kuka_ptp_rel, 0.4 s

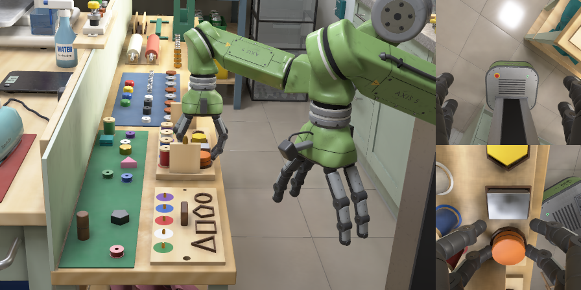R joints 60 -28 53 75 139 130 -75, 262 -462 42, 6 10 -99, -86 51 0, 51, tips 18 -33 146, 18 33 146, -18 26 147, -18 -27 147. L joints -27 -36 82 65 121 146 -122, 387 38 162, 0 0 -100, 0 -100 0, 126, tips 18 74 147, 18 -74 147, -18 -74 147, -18 74 147. Torso joints 763. Base. Camera 1023 626 636, -55 -74 -40, -81 58 4

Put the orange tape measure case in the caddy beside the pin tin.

R: PTP_REL {A1 0.07, A2 0.40, A3 -0.79, A4 -0.21, A5 0.62, A6 -0.99, A7 0.51}
R: GRIP(50.9)
R: SET_middle({middle_x 0.0, middle_y 11.8, middle_z 2.2})
R: SET_ring({ring_x 0.0, ring_y -11.4, ring_z 2.1})
